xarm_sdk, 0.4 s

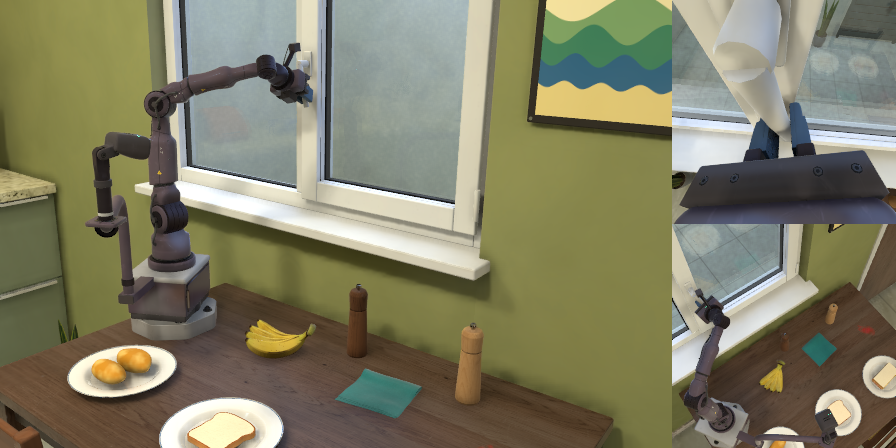R 339 197 633, 41 79 -45, 91 -35 22, 17. Camera 680 -1630 802, -13 95 -28, 99 14 2
arm.set_servo_cartesian([338.9, 197.0, 633.1, 154.3, -59.7, 91.6])
arm.set_gripper_position(150)

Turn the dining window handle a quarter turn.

arm.set_servo_cartesian([365.7, 180.8, 646.5, 127.2, -43.8, 113.2])
arm.set_gripper_position(5)
